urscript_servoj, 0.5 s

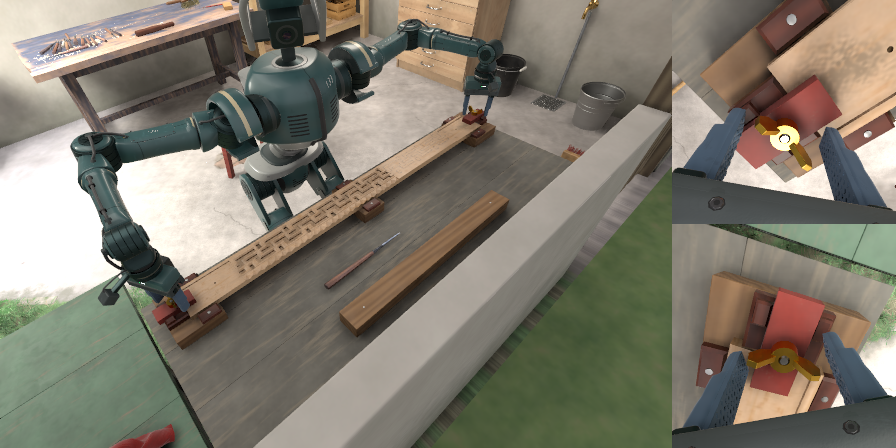R joints 59 106 -64 100 97 -85 -124, 295 -573 881, 0 0 -100, -86 -50 0, 63. L joints 81 104 -80 98 93 -91 124, 291 581 879, -1 -1 -100, -77 -64 1, 63. Torso joints 296. Base. Camera 899 -539 1576, -55 41 -73, 65 76 -6
servoj([1.0343, 1.8430, -1.1147, 1.7445, 1.6984, -1.4842, -2.1688]) # right
rq_move(108) # right
servoj([1.4100, 1.8110, -1.3966, 1.7127, 1.6183, -1.5929, 2.1729]) # left
rq_move(110) # left
set_torso([0.296])
set_base([0.000, 0.000, 0.0000])

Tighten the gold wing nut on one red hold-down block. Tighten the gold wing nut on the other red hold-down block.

servoj([1.0283, 1.8407, -1.1091, 1.7427, 1.6968, -1.4851, -2.8861]) # right
rq_move(211) # right
servoj([1.3657, 1.8143, -1.3635, 1.7171, 1.6249, -1.5793, 2.8943]) # left
rq_move(208) # left
set_base([0.000, 0.000, 0.0001])
